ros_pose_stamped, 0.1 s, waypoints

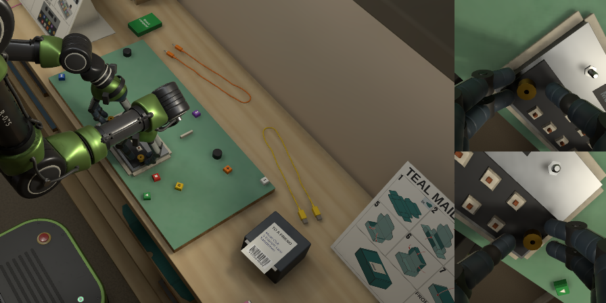R 399 -129 59, 0 0 -100, 74 -67 0, 27, tips 0 -22 146, 12 22 147, -12 22 147. L 403 20 58, 0 0 -100, 74 -68 0, 28, tips 0 23 146, 12 -22 147, -12 -22 146. Base. Camera -6 -851 1215, 42 42 -80, 80 -60 10
right_pose: {position: {x: 0.3990, y: -0.1290, z: 0.0592}, orientation: {x: -0.915, y: -0.404, z: 0.002, w: 0.001}}
right_gripper: {position: 0.0271}
right_thumb: {thumb_x: 0.0000, thumb_y: -0.0224, thumb_z: 0.1457}
right_index: {index_x: 0.0115, index_y: 0.0216, index_z: 0.1470}
right_middle: {middle_x: -0.0115, middle_y: 0.0220, middle_z: 0.1469}
left_pose: {position: {x: 0.4032, y: 0.0198, z: 0.0584}, orientation: {x: -0.915, y: -0.403, z: -0.001, w: 0.000}}
left_gripper: {position: 0.0278}
left_thumb: {thumb_x: 0.0000, thumb_y: 0.0229, thumb_z: 0.1456}
left_index: {index_x: 0.0115, index_y: -0.0224, index_z: 0.1465}
left_middle: {middle_x: -0.0115, middle_y: -0.0218, middle_z: 0.1464}
base: {forward: 0.0000, left: 0.0000, turn_left: 0.000}

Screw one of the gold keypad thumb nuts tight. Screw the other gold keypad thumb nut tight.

right_pose: {position: {x: 0.3982, y: -0.1300, z: 0.0595}, orientation: {x: -0.916, y: -0.402, z: 0.003, w: 0.001}}
right_gripper: {position: 0.0158}
right_thumb: {thumb_x: 0.0000, thumb_y: -0.0171, thumb_z: 0.1457}
right_index: {index_x: 0.0115, index_y: 0.0156, index_z: 0.1470}
right_middle: {middle_x: -0.0115, middle_y: 0.0161, middle_z: 0.1470}
left_pose: {position: {x: 0.4031, y: 0.0204, z: 0.0575}, orientation: {x: -0.916, y: -0.402, z: -0.001, w: 0.001}}
left_gripper: {position: 0.0179}
left_thumb: {thumb_x: 0.0000, thumb_y: 0.0182, thumb_z: 0.1455}
left_index: {index_x: 0.0115, index_y: -0.0174, index_z: 0.1465}
left_middle: {middle_x: -0.0115, middle_y: -0.0168, middle_z: 0.1464}
base: {forward: 0.0002, left: 0.0003, turn_left: 0.000}
